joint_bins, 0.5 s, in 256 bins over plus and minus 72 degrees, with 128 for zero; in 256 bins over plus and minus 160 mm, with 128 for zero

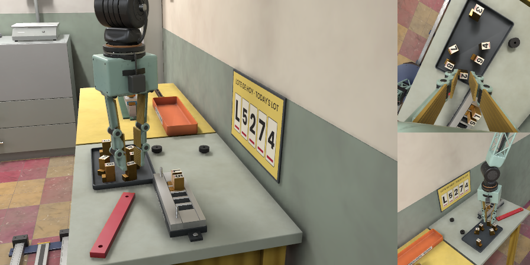R joints 37 41 119 1 20 122, 561 -401 63, 0 1 -100, 35 -94 -1, 32. Torso joints 163. Camera -301 -327 443, 90 -25 -35, -27 -96 0

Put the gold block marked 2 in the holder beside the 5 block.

128 129 128 128 127 128 26 128
